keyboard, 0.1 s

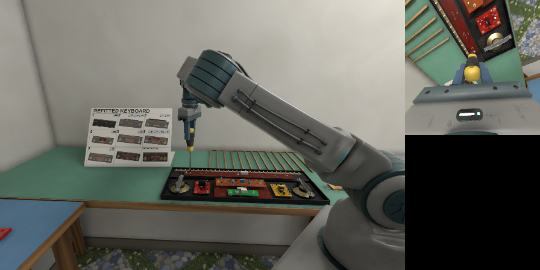R -51 250 774, -3 100 2, -45 1 -89, 31. Base. Camera 445, 0 30 95, 100 -1 0

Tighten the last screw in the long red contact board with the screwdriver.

> e13 x8
